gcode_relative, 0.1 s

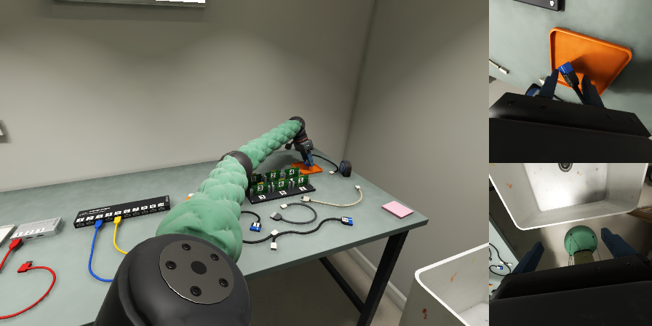R 641 21 319, 0 0 -100, 0 -100 0, 110. L 796 934 36, 28 -31 -91, 15 95 -27, 44. Head 68 26. Camera 97 91 558, 34 83 -44, 93 -38 -1

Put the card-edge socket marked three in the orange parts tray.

T2 G91 G1 X-1.4 Y1.8 Z5.4 A-0.2 B0.2 C0.4 S58.0
